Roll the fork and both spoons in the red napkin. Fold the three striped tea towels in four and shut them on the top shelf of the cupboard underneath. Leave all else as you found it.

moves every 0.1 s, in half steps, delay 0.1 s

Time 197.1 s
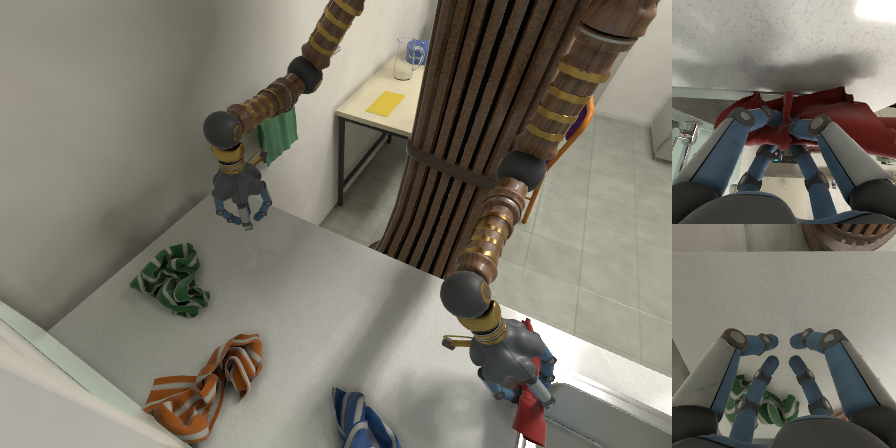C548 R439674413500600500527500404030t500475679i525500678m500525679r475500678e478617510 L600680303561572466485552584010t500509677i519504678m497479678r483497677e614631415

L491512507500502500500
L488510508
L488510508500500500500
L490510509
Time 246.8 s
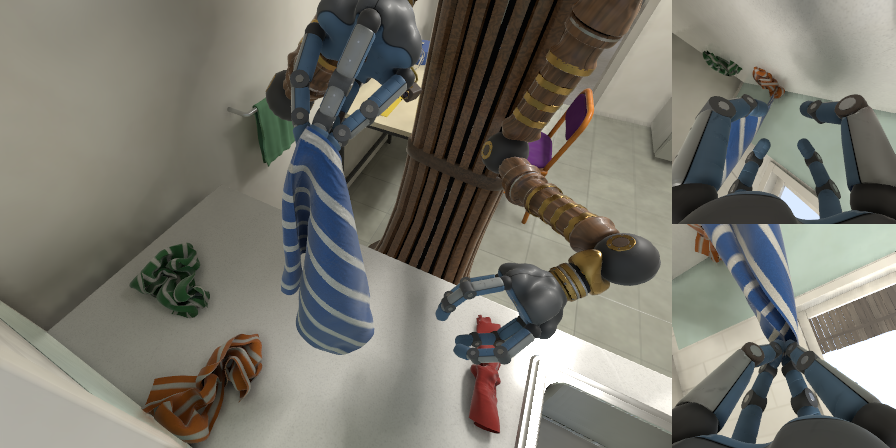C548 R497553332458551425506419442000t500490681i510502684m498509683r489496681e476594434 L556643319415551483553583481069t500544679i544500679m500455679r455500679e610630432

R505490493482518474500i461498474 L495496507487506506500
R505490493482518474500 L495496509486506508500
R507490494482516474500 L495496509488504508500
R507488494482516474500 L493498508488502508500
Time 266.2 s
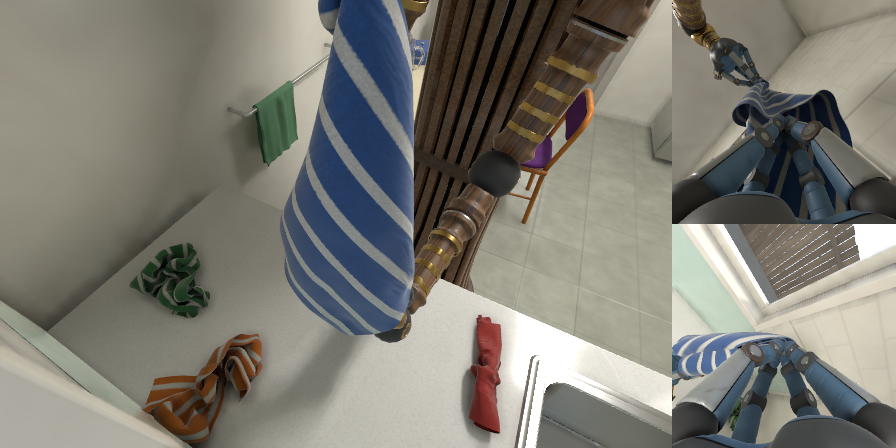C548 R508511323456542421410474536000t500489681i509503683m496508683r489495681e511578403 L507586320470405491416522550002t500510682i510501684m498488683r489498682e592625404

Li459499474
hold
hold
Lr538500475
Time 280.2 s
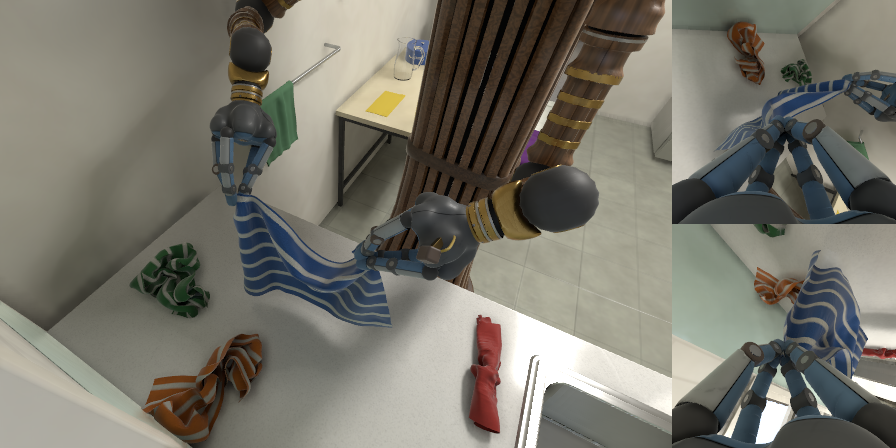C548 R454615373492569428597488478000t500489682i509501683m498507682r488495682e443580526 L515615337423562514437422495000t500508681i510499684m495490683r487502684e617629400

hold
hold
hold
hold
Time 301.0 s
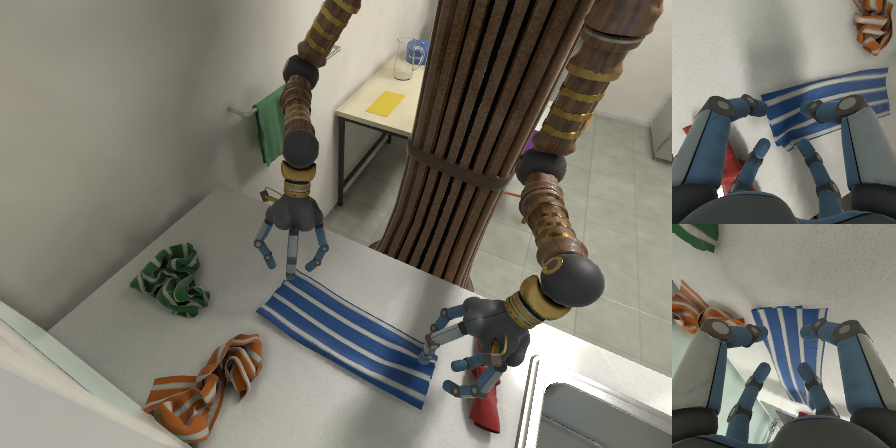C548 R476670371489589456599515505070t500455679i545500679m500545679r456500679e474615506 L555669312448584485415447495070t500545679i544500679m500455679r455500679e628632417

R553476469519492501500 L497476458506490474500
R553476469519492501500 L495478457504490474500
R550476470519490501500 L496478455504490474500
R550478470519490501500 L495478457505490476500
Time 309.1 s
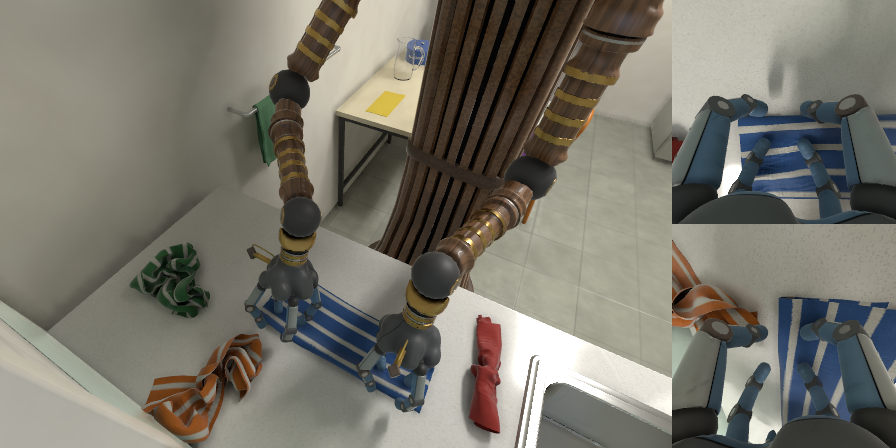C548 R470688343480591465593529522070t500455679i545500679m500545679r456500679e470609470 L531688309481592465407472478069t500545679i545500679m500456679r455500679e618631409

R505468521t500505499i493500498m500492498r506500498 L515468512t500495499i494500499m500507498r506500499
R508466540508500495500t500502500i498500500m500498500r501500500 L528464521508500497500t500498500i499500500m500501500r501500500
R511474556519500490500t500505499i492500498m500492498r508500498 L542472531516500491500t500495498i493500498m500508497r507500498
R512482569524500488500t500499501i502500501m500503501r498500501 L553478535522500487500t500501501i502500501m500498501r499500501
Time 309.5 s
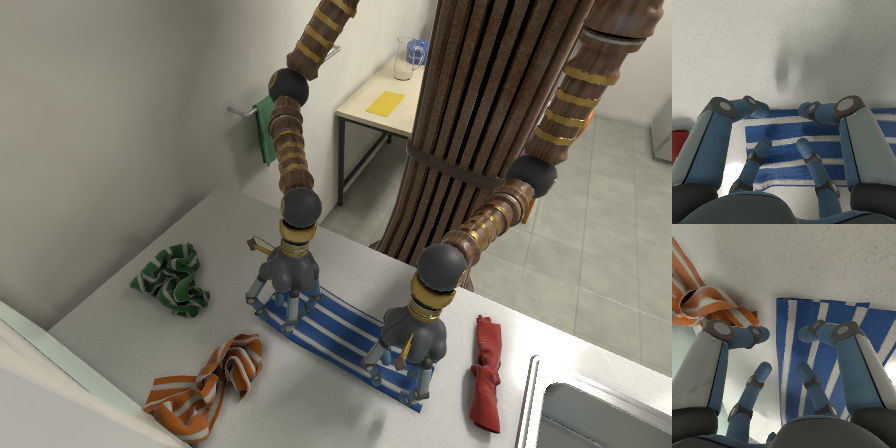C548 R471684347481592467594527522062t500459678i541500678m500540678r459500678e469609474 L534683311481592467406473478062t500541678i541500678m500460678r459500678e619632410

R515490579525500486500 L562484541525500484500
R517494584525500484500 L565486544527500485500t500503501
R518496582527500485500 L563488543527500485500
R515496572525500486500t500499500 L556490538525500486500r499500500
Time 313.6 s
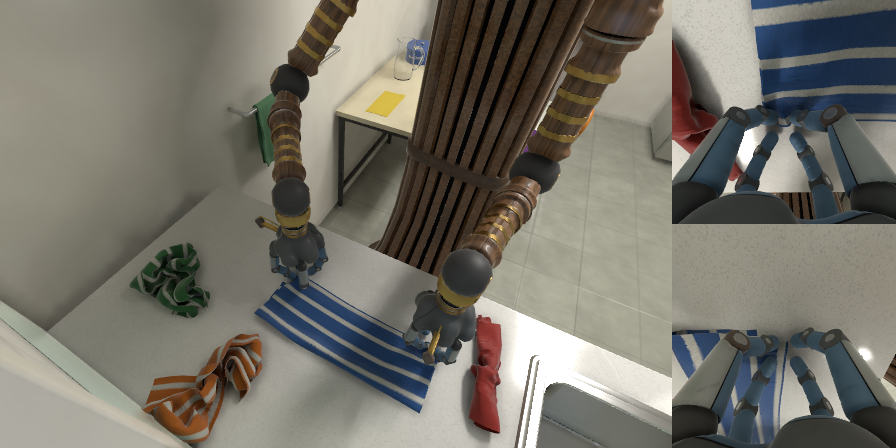C548 R478692379500600500596500527029t500478679i526500679m500526679r472500679e469611483 L557692333500600500404500473029t500524679i524500680m500475679r475500679e623632414

R504500495t500506500i494500500m500495500r505500500 L497502501t500496500i493500499m500506499r506500499
R505500493t500505500i494500500m500495500r505500500 L496502500t500496500i494500499m500506499r506500499
R505500493t500505500i494500500m500495500r505500500 L496502500t500496500i495500500m500505500r505500500
R505500493t500506500i494500500m500495500r505500500 L496500500t500497501i495500500m500505500r504500500
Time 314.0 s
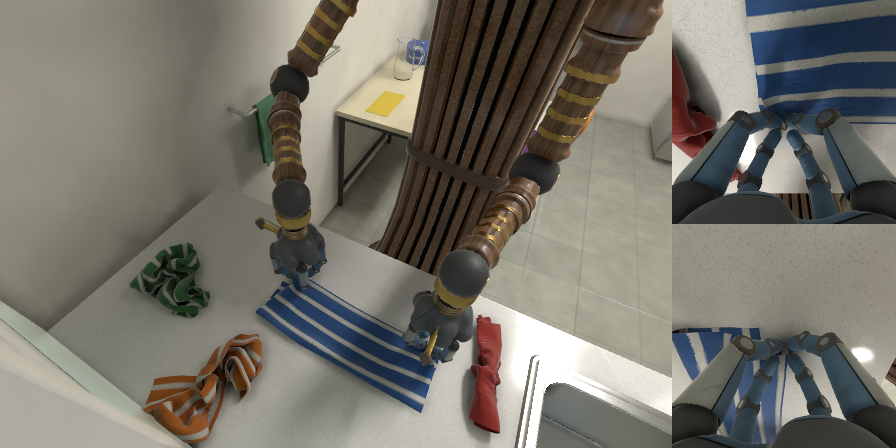C548 R479692378500600500596500527016t500485679i520500679m500521679r477500679e469611481 L556692333500600500404500473016t500518678i516500679m500482679r481500679e622632413

R504500495t500505500i494500500m500495500r505500500 L496500500t500497501i495500500m500505500r504500500
R504500495t500506500i494500500m500495500r505500500 L496502499t500496501i494500500m500505500r505500500
R504500495t500506500i494500500m500494500r505500500 L496502500t500496500i493501499m500505500r505500500
R505502493t500508500i493500499m500493499r506500499 L496502500t500495500i498502499m500506500r505500500
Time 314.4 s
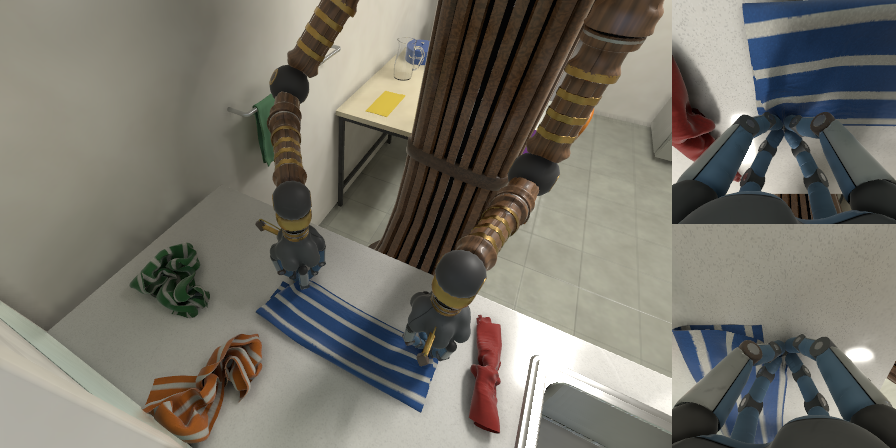C548 R479692377500600500596500527006t500490680i515500680m500516680r482500679e469611480 L555691332500600500404500473007t500513679i513498680m500487679r486500679e621632412

R505502493i491500498m500492499r508499499 L496504500t500494499m500507499r506500499
R505504493i489500499m501490498r504499498 L496504500t500497499m500509500r507500499
Rm501494497r506499497 Lt500499498m500510499r509500500
Rt500511495i487500493m501488493r512499494 L498506499t500499498m500505497r510500499
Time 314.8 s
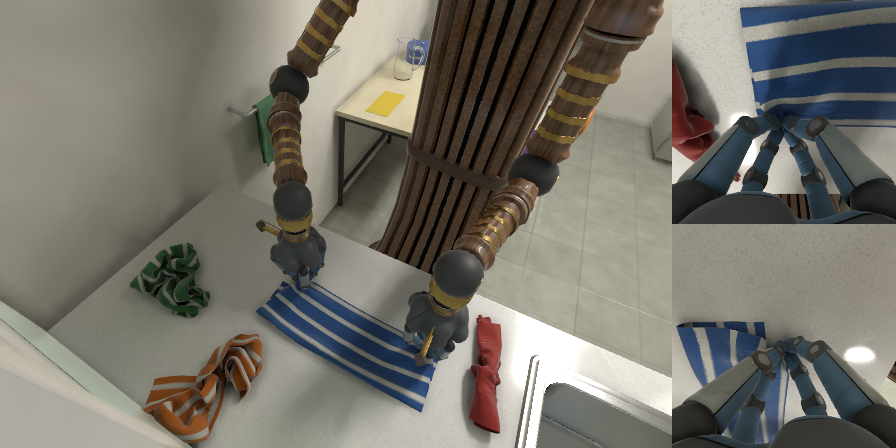C548 R479691376500600500596500527003t500492683i514500683m499515682r482501682e469610478 L554691332500600500404500473003t500511681i515497681m500488682r488500681e621632411

Ri487500491m501488493r513499494 Lt500495498i494502497m499507496r510499498
Lt500492497i489501495m499511494r510499493
Lt500492496i489501494m498513494r509500492
hold
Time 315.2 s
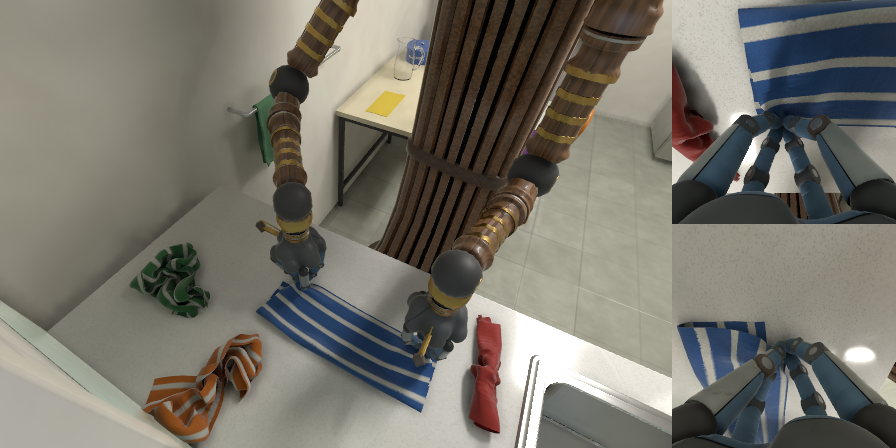C548 R479691375500600501596500527001t500493682i513501682m499514681r483502681e469610478 L553691332500600500404500473003t500512680i515499681m502490682r492500683e620632411

hold
hold
hold
R501500498t500514493i482499490m501483491r517498491 L503502499t500489495i484501492m498517491r516500491
R499494497t500520489i475499484m501476485r525498486 L503494497t500484491i477501486m498525485r523500485
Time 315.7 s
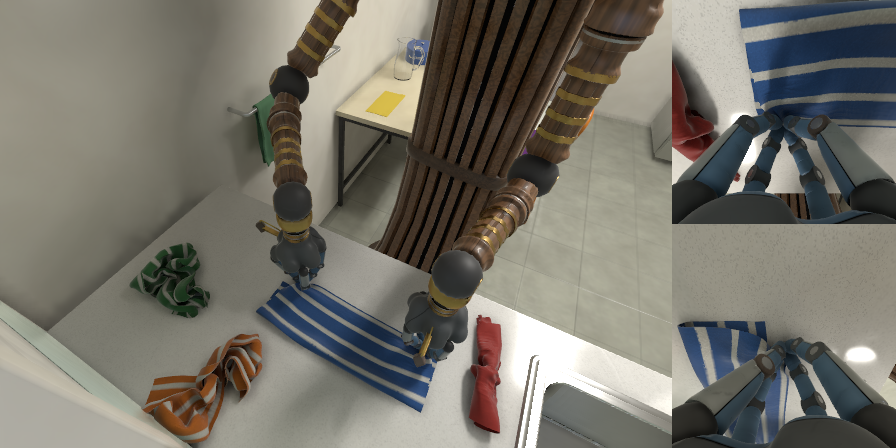C548 R479691375500600500596500527001t500493682i513501682m499513681r483502681e469610478 L553691332501600500404501473001t500512680i514498681m502491682r490500681e620632411

R494484498t500523487i471499481m501472482r528498483 L503484493t500481489i473502483m498529482r527500482
R492476499 L504476491m498529482
R492474499t500522488 L505476493
R494478498 L506480496
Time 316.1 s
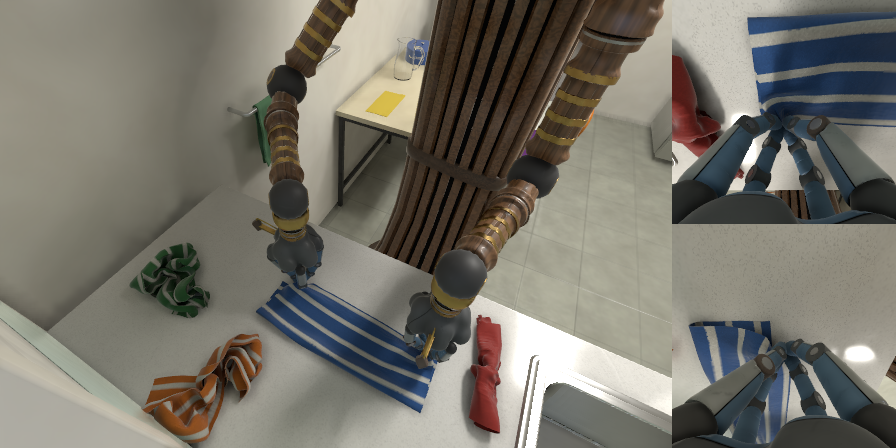C548 R478688374500600500596500527000t500495682i511503681m499513681r484503681e468610478 L554688330500600500404500473000t500511680i514498680m502491682r491500680e620632410

R498484499 L503484497
R498490499 L501490496
hold
hold
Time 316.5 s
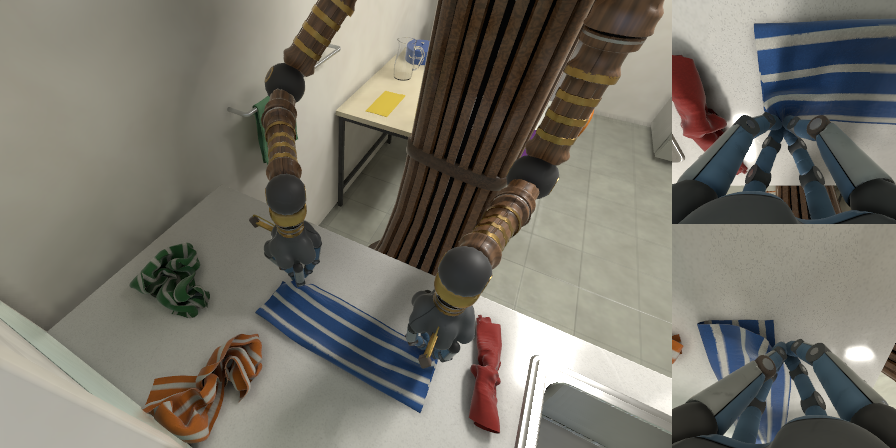C548 R477685374500600500596500527000t500495682i511504681m499513681r484503681e467608478 L554685329500600500404500473000t500511680i514498680m502491682r491500680e619631409

hold
L503498503
R502496501 L502496501
R497490492497500501500 L497490492497500503500
R490482481492500503500 L492482482492500505500
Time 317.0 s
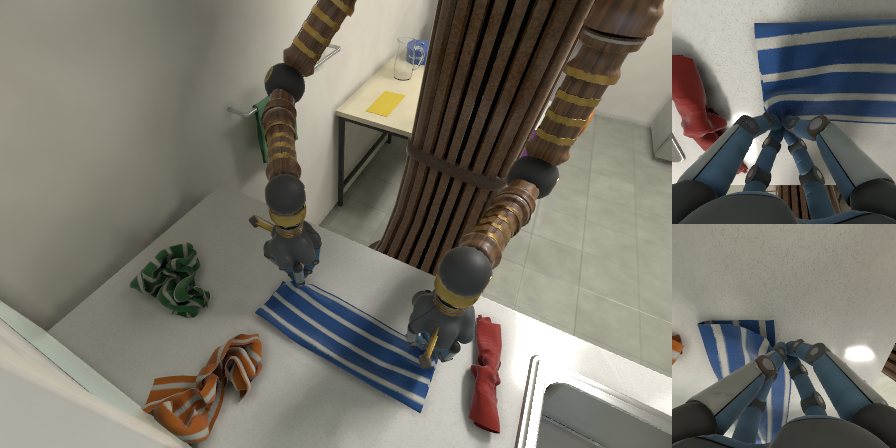C548 R477685374500600500596500527000t500495682i511504681m499513681r484503681e466608478 L554685329500600500404500473000t500511680i514498680m502491682r491500680e619631409

R487474473487500506500 L488474474486500508500
R485470471484500509500 L486468469484500509500
R482468468483500511500 L487466467483500511500
R481468465483500511500 L486466465483500511500
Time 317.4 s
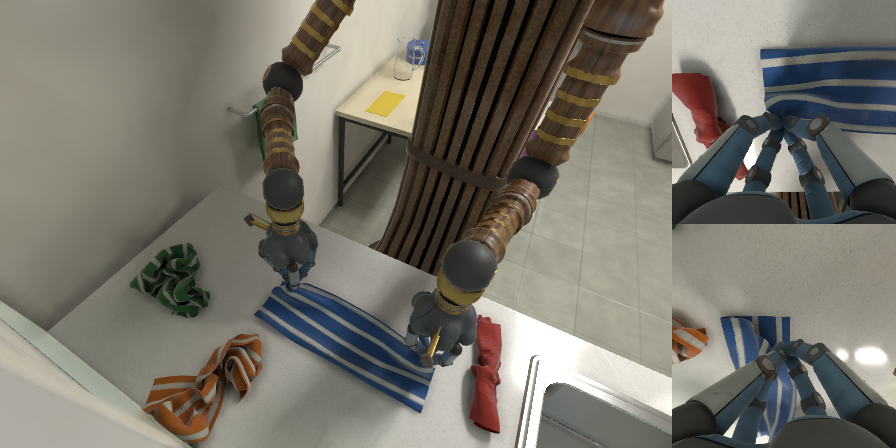C548 R474680368496600492596506526000t500495682i511504681m499513681r484503681e465607478 L551680323495600491404493473000t500511680i514498680m502491682r491500680e619631409

R481466461486498508500 L483466461487500506500
R479468460492498505500 L479468460492500503500
R477470459 L477470459
R477472459 L477472459
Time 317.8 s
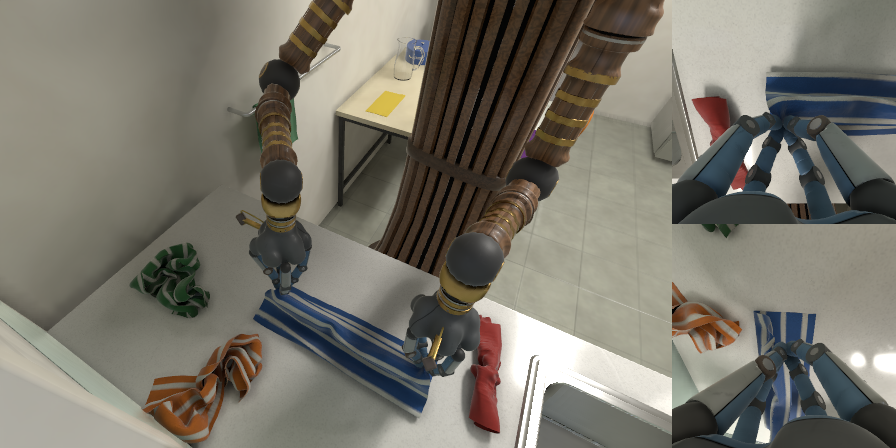C548 R469673359490598482595514526000t500495681i511504681m499513681r484503681e463605475 L547672315490598482404486474000t500511680i514498680m502491682r491500680e617631406

R478472457 L478470457
R478472457 L479472460
R480476458 L479478460
R477478459 L480484462
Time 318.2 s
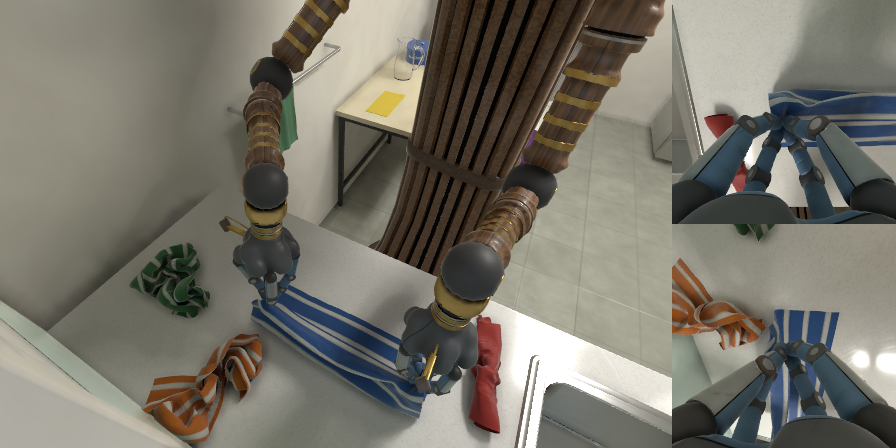C548 R463667349490598482595514526000t500495681i511504681m499513681r484503681e460599466 L542667305490598482404485474000t500511680i514498680m502491682r491500680e611628396

R479484464 L487490473e486486465
R485492473 L494494487
R497500492 L506502507
R506504511 L514506525
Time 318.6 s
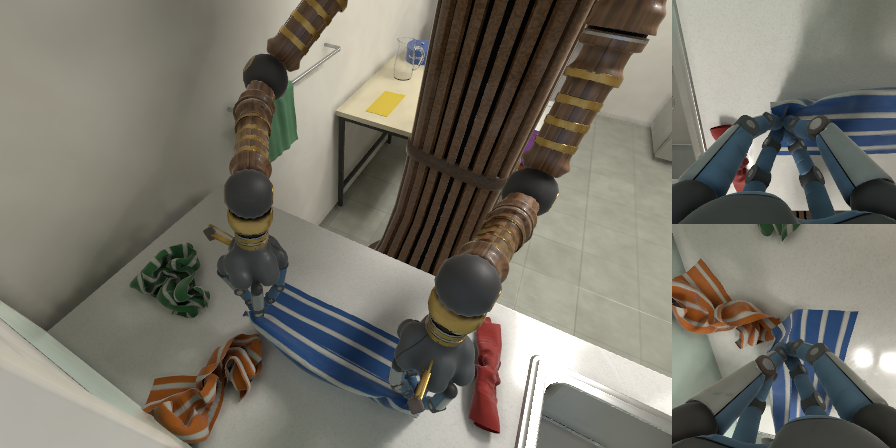C548 R459665342490598482595514526000t500495681i511504681m499513681r484503681e459594458 L538665299490598482404486474000t500511680i514498680m502491682r491500680e608625390

R515510527 L522512538
R521518536 L524520543
R524528539e508520529 L524528543
R522532538e508520529 L524532539
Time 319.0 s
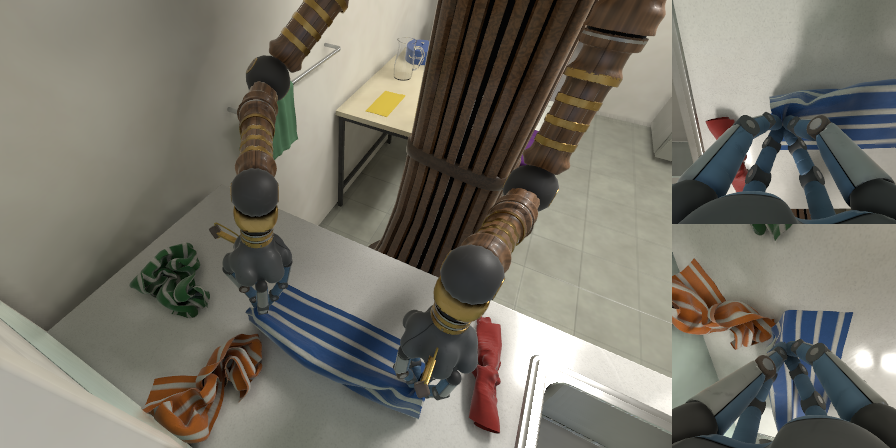C548 R461667345490598482595515526000t500495681i511504681m499513681r484503681e460598463 L542668305490598482405485474000t500511680i514498680m502491682r491500680e612628397

R522536538e513522528 L523536536
R523538536 L521536536
R521538536 L522538538
R521538536 L522538538
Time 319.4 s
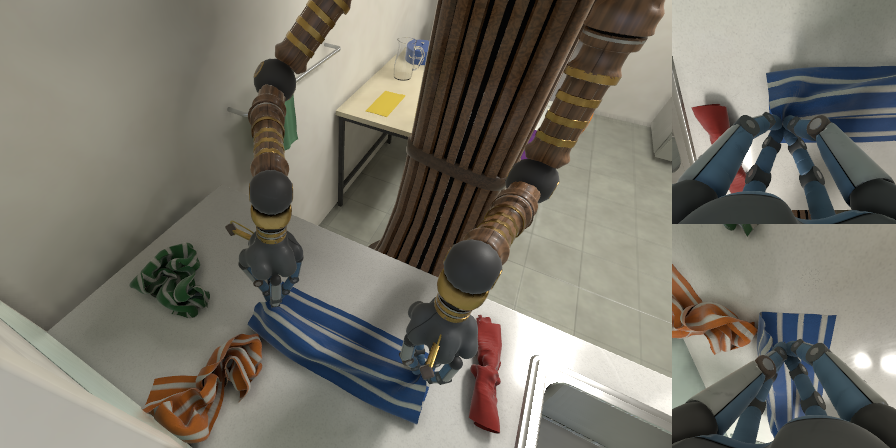C548 R466675353490598482595515526000t500495681i511504681m499513681r484503681e462603470 L547675313490598482405485474000t500511680i514498680m502491682r491500680e618631406

R521538536 L521536536
R519538533 L519536533
R517534528 L517534528
R514528525 L515528523
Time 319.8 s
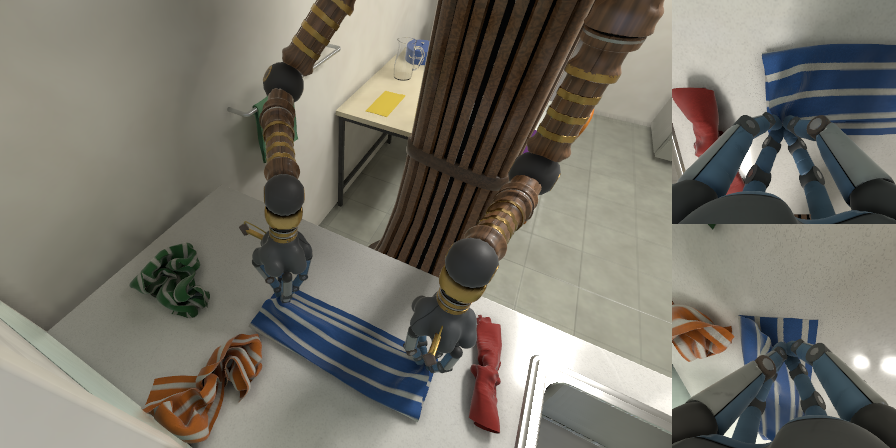C548 R470684361490598482595515526000t500495681i511504681m499513681r484503681e466608477 L551684321490598482404485474000t500511680i514498680m502491682r491500680e623632414

R510522519 L512522519
R510518514 L508518514
L505510508
R503502503
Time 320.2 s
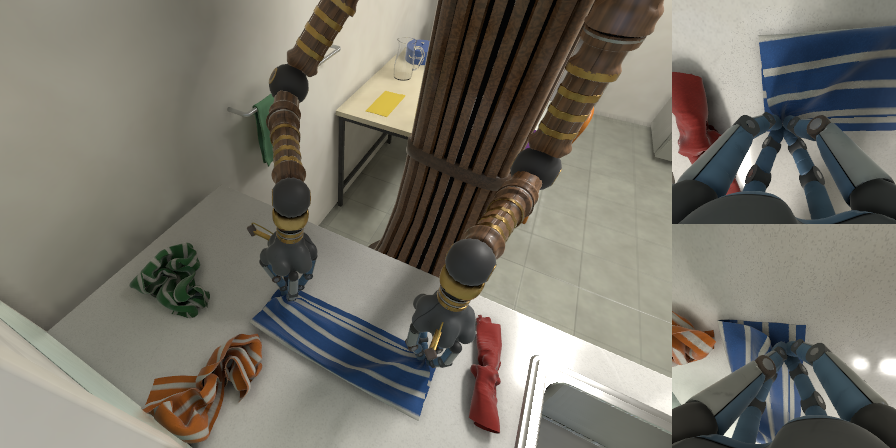C548 R472689365490598482595515526000t500495682i511504681m499513681r484503681e469611481 L553689325490598482405485474000t500511680i514498680m502491682r491500680e626632419

hold
hold
hold
R502500505 L503500503
R503500510 L507500505
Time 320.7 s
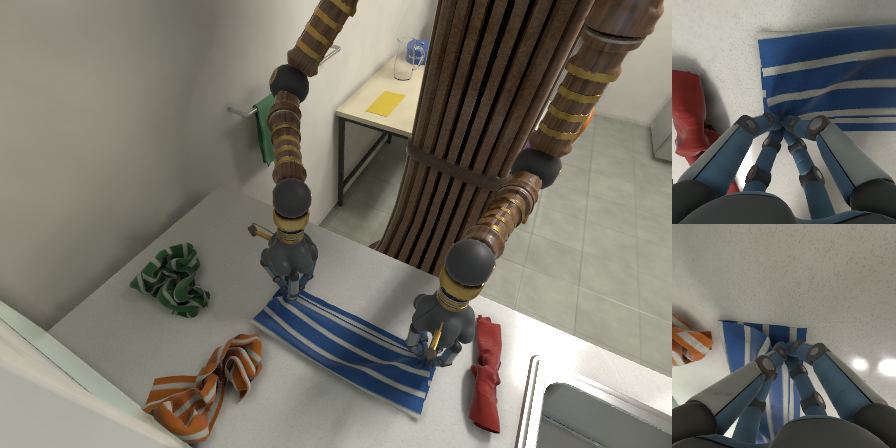C548 R472689365490598482595515526000t500495682i511504681m499513681r484503681e469611481 L553690325490598482404485474000t500511680i514498680m502491682r491500680e626632419

R504500512 L509500505
R505500510 L507500505
R503502510 L507500505
R503502510 L507500505
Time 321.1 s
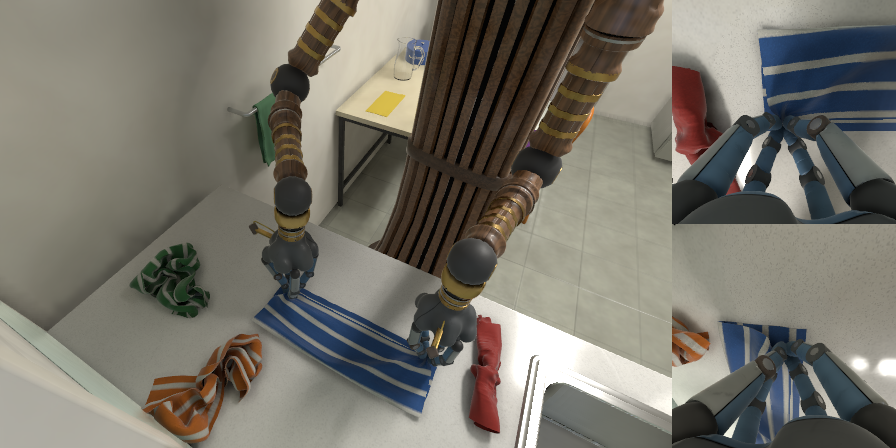C548 R472690367490598482595515526000t500495682i511504681m499513681r484503681e469611483 L554690326490598482404485474000t500511680i514498680m502491682r491500680e626633420

hold
hold
hold
Rt500517491i478496485m501477485r523497486 Lt500486491i478502486m498524485r521500486
Rt500498498i498496493m501496493r505497493 Lt500503497i497502494m498500496r501500494
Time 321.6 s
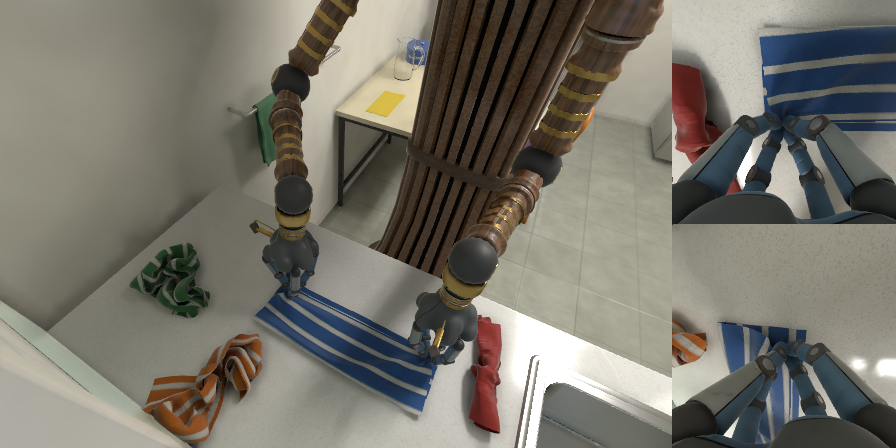C548 R472690368490598482595515526000t500495682i511504681m499513681r484503681e470612484 L555690327490598482404485474000t500511680i514498680m502491682r491500680e627633421

Rt500475499i522496499m501519498r484497498 Lt500520499i519502499m498478499r475500501
Rt500466498i524497498m501528500r477497498 Lt500523501i527501500m498469498r470499500
Rt500468498i525499501m501528501r475499500 Lt500525501i526501501m499470499r473499501
Rt500484498m500516501r486500501 Lt500513500i514500501m500482499
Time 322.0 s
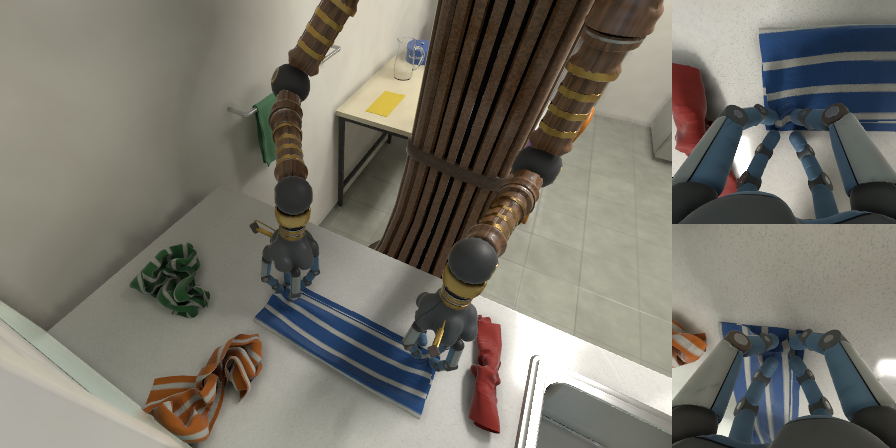C548 R472690368490598482595515526042t500469680i528500678m500530679r469500678e470612484 L555690327490598482404485474039t500531679i531500679m500472680r470500680e627633421

Rm500505500
Rm500501500 Li501500500
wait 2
L501498503
R501496503 L501496503
L502496501
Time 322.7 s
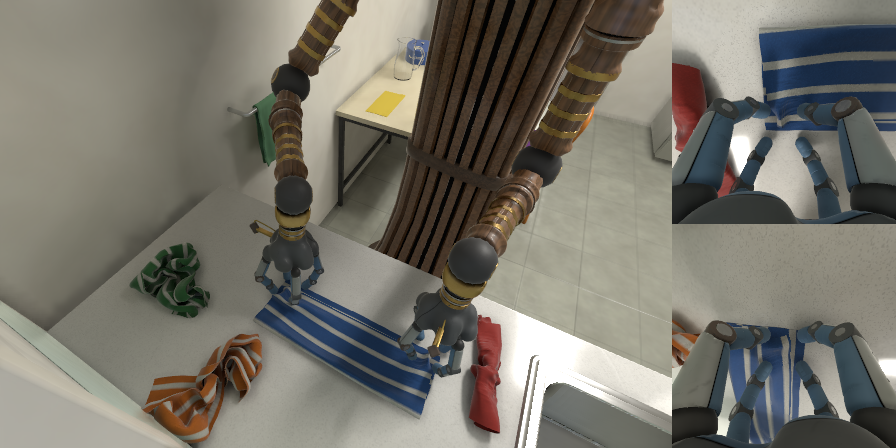C548 R472690368490598482595515526060t500460679i539500679m500540679r460500679e470612484 L555690327490598482405485474060t500540679i540500679m500460679r460500679e627633421

R502496501 L502496501
R502496501
R502494501 L502496501
hold
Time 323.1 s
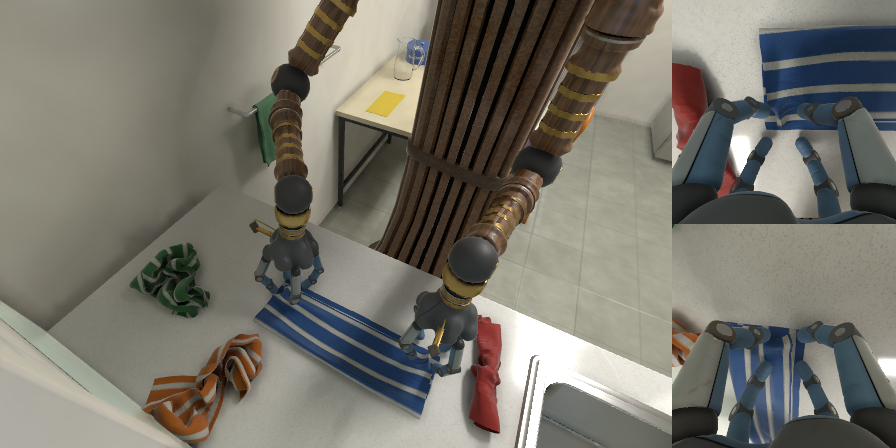C548 R472689368490598482595515526060t500460679i539500679m500540679r460500679e469611484 L555689327490598482404485474060t500540679i540500679m500460679r460500679e627633421

L502496501
R501498503
hold
hold
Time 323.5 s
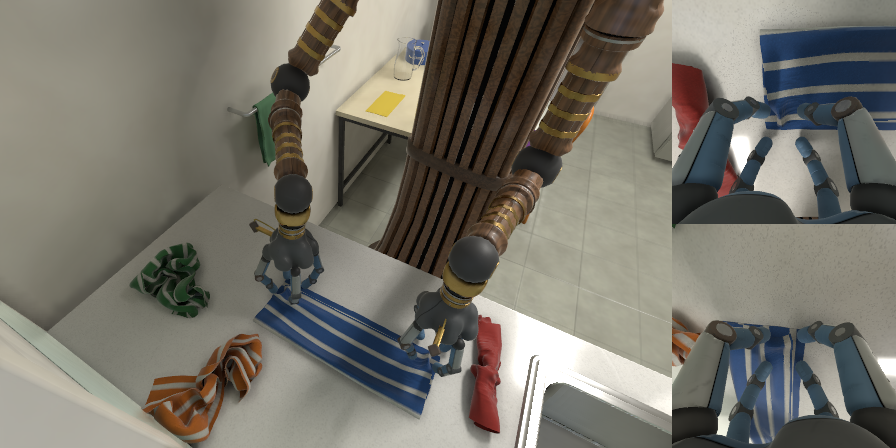C548 R472689368490598482595515526060t500460679i539500679m500540679r460500679e469611484 L555689327490598482404485474060t500540679i540500679m500460679r460500679e627633421

hold
R502476501t500495500i506500500m500506500r495500500 L504478501t500503500i503500500m500497500r497500500
R504454501 L503458497
R507444498t500495500i506500500r495500500 L504446491
R513444494t500498500i503500500 L504444484
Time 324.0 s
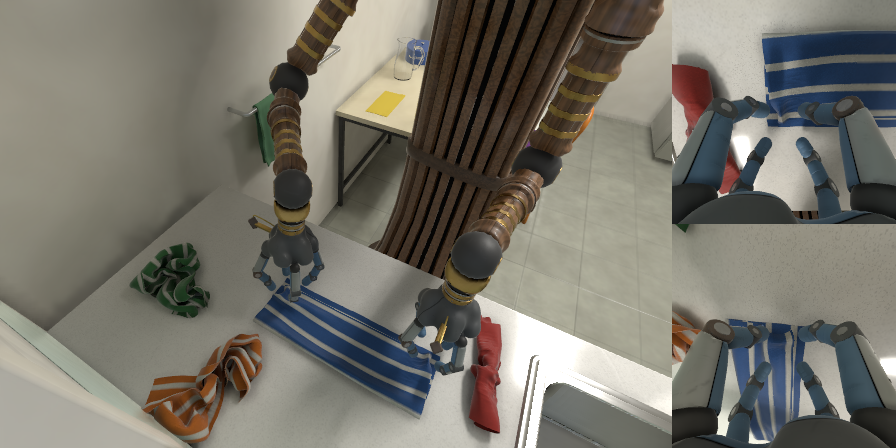C548 R473684368490598482595515526068t500456679i543500679m500543679r457500679e468610484 L555684326490598482405485474064t500542679i542500679m500458679r458500679e626633420

R525446486503500499500 L500446472503500499500
R539450476505500498500 L498450461
R551460468505500498500 L497458447503500499500
R558466465505500498500 L496466438503500497500
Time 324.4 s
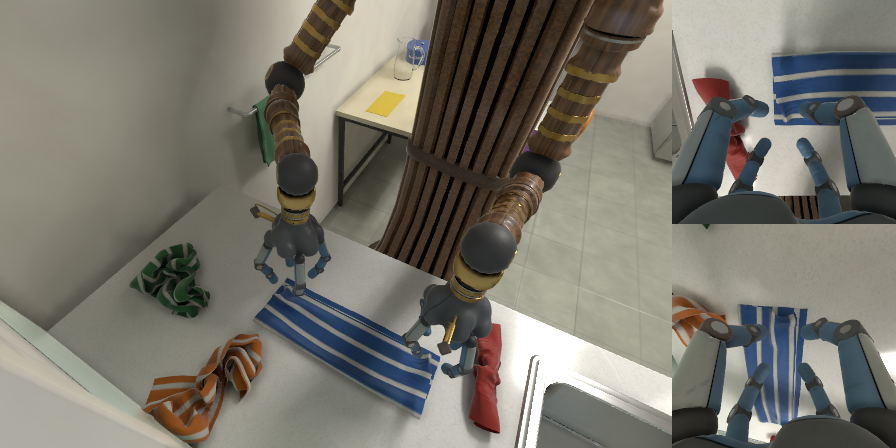C548 R477673365491598483596514526072t500454679i546500679m500546679r454500679e466608479 L555673321490598482404486474066t500543679i543500679m500457679r457500679e623632413

R561468463506500496500 L493468433503500497500
R562468461506500496500 L493468433503500499500
R561470463505500498500 L494468436503500499500
R560472467505500498500 L493470440503500499500
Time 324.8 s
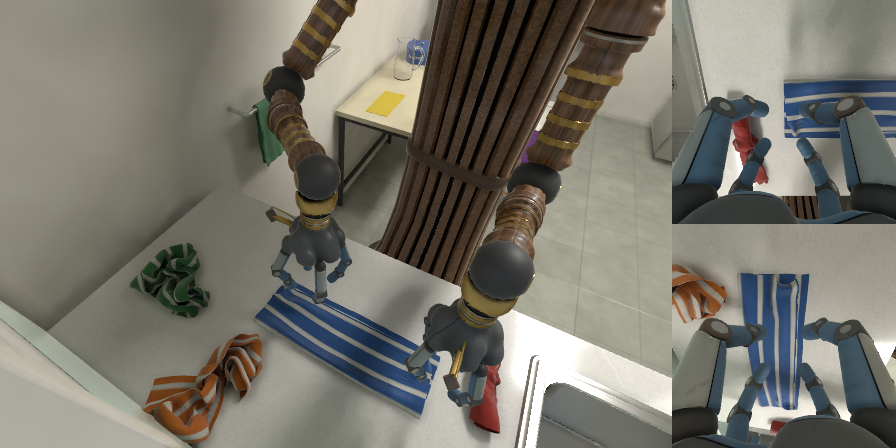C548 R490666357493599488596510527072t500454679i546500679m500546679r454500679e468606466 L553666306492599485404488474066t500543679i543500679m500457679r457500679e615629399

R552474471503500497500 L495474447503500499500
R544478474503500497500 L496478454503500499500
R538482480503500497500 L496482464
R527488487 L497484473500500500500
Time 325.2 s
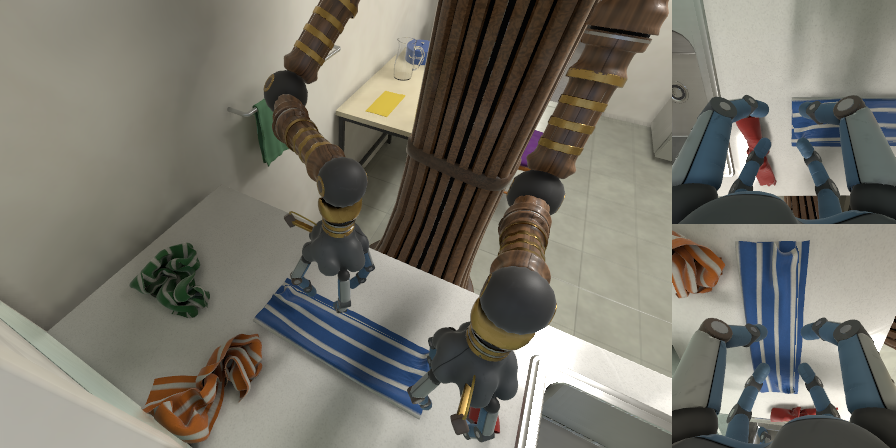C548 R502661350495600492596507527072t500454679i546500679m500546679r454500679e470603454 L552661294493599488404490474066t500543679i543500679m500457679r457500679e609625387

R513492494 L499490487
hold
hold
hold
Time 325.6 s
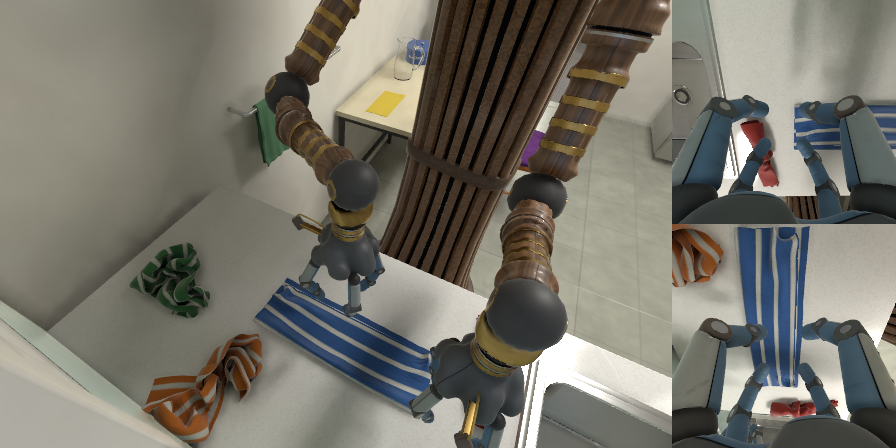C548 R505659347495600493596507527072t500454679i546500679m500546679r454500679e472601450 L552659290493599488404490474066t500543679i543500679m500457679r457500679e608623383

hold
hold
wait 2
L500498504
hold
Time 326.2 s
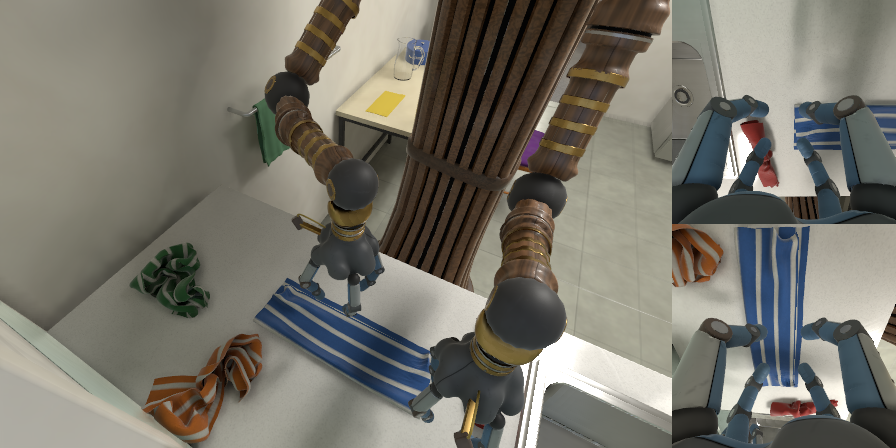C548 R505659348495600493596506527072t500454679i546500679m500546679r454500679e472602450 L552659290493599488404490474066t500543679i543500679m500457679r457500679e608623383

hold
hold
R494498500t500501500i499500500m500499500r501500500 L497500514501506498500t500502500i502500500m500498500r498500500
R484498496 L494502526501514498500
